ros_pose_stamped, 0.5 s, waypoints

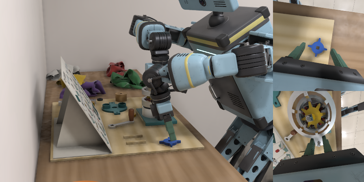R 427 90 133, 0 0 -100, -99 15 0, 26. L 476 303 51, -25 7 -96, 28 96 0, 86. Base. Camera 1023 1486 536, -33 -91 -25, -94 34 -1
right_pose: {position: {x: 0.4270, y: 0.0904, z: 0.1334}, orientation: {x: 0.650, y: -0.760, z: 0.002, w: 0.001}}
right_gripper: {position: 0.0256}
left_pose: {position: {x: 0.4761, y: 0.3028, z: 0.0509}, orientation: {x: -0.140, y: -0.981, z: -0.019, w: 0.131}}
left_gripper: {position: 0.0859}
base: {forward: 0.0000, left: 0.0000, turn_left: 0.000}

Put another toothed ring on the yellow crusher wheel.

right_pose: {position: {x: 0.4268, y: 0.0903, z: 0.1093}, orientation: {x: 0.650, y: -0.760, z: 0.002, w: 0.001}}
right_gripper: {position: 0.0406}
left_pose: {position: {x: 0.4764, y: 0.3025, z: 0.0508}, orientation: {x: -0.140, y: -0.981, z: -0.019, w: 0.131}}
base: {forward: 0.0001, left: 0.0002, turn_left: 0.001}
